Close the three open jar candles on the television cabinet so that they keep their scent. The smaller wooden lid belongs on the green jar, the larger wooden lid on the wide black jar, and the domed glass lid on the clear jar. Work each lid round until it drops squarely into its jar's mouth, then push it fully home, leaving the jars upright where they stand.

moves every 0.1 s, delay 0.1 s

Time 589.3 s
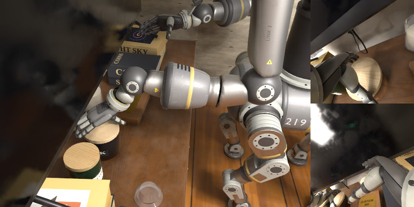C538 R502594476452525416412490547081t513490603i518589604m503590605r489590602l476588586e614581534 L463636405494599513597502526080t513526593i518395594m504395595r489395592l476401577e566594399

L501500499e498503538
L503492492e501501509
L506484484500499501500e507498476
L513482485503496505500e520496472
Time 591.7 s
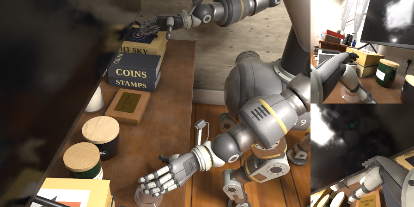C538 R502594475452525416412490547081t513490603i518589604m503590605r489590602l476588586e614581534 L499637367410540518533536587080t513526593i518395594m504395595r489395592l475399575e604582399

hold
hold
hold
L499505499500500501500i500502501m500501501l501502502
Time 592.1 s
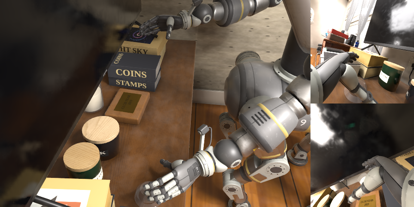C538 R502594475452525416412490547081t513490603i518589604m503590605r489590602l476588586e614581534 L500638365408536517530534589080t513526593i518395594m504395595r489395592l475399575e603582399

L498510497t500496503i500505504m500504504r501503503l501505505
L497512496t499493505i500508506m500508506r501507506l501508507
L498511497t500490507i500510507m500510507r500510507l500509507
L498510498500499500500t500491506i500512507m500512507r500511507l500509507
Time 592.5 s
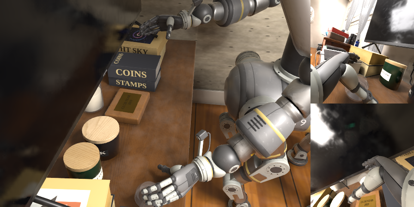C538 R502594475452525416412490547081t513490603i518589604m503590605r489590602l476588586e614581534 L500642363408535517529535589080t513522597i518400598m504400599r490399596l476405581e600583397

L498509497t500493504i500507504m500506503r500511505l500504503
L498509497t500495502i500507503m500506502r500505503l500503502
L498508497t500494502m500504501r500504502
L499508498t500493503m500501501
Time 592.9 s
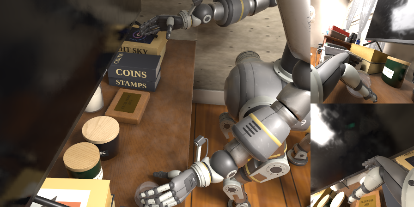C538 R502594475452525416412490547081t513490603i518589604m503590605r489590602l476588586e614581534 L499646362408535516529535589080t513513602i518410604m504409604r490409602l476412586e596585396

L499509498t500499501i500499500r500501500
L499509498t500499500m500502500r500501500
L499507498t500493502i500504502m500505501
L499504498t500499500i500501500m500501500l500499500
